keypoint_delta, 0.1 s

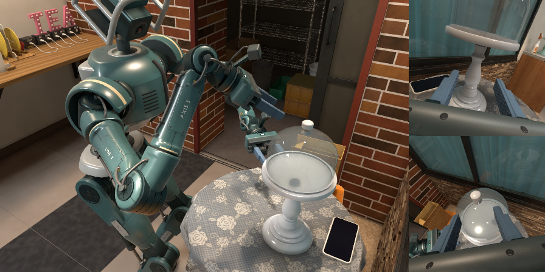R 160 359 679, 82 57 7, 7 2 -100, 56. L 214 622 828, 24 4 -97, -97 -1 -24, 60. Base. Camera 1562, -1 54 84, 100 1 0

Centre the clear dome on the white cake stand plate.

R477486499500502498498501498 L500500500 B500500500
